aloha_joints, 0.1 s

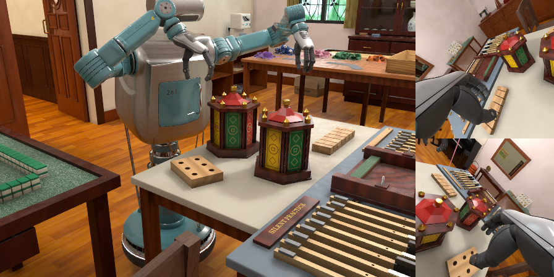R joints 105 39 -53 122 81 -100 52, 461 -116 304, 2 2 -100, 90 45 2, 60, tips 15 10 125, 24 84 125, 6 84 126. L joints 150 79 -110 114 96 -76 21, 483 358 282, 0 0 -100, -97 26 0, 32, tips 15 -23 124, 24 -71 125, 7 -71 125. Torso joints 199. Base. Camera 1496 -813 544, -77 54 -34, 58 81 -1
[2.626, 1.386, -1.919, 1.992, 1.675, -1.328, 0.362, 0.34, 0.015, -0.023, 0.124, 0.024, -0.071, 0.125, 0.007, -0.071, 0.125, 1.841, 0.683, -0.919, 2.138, 1.409, -1.739, 0.914, 0.62, 0.015, 0.010, 0.125, 0.024, 0.084, 0.125, 0.006, 0.084, 0.126, 0.199, 0.000, 0.000, 0.000]

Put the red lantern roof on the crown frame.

[2.626, 1.385, -1.919, 1.992, 1.674, -1.328, 0.363, 0.34, 0.015, -0.023, 0.125, 0.024, -0.071, 0.125, 0.006, -0.071, 0.125, 1.783, 0.845, -0.875, 2.160, 1.421, -1.729, 0.842, 0.62, 0.015, 0.010, 0.125, 0.024, 0.084, 0.125, 0.006, 0.085, 0.126, 0.200, 0.000, 0.000, 0.000]
